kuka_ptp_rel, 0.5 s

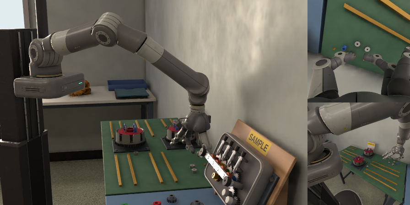R joints 21 70 37 70 -61 63 -133, 733 -7 75, -1 0 -100, -75 66 1, 22, tips 0 -24 158, 30 125 157, 0 22 160, -30 125 157. Torso joints 929. Base. Camera 1012 -1365 594, -31 93 -22, 95 32 -1

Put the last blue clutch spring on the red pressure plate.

PTP_REL {A1 -2.82, A2 8.04, A3 -1.42, A4 -16.19, A5 1.00, A6 5.75, A7 -7.29}
GRIP(22.1)
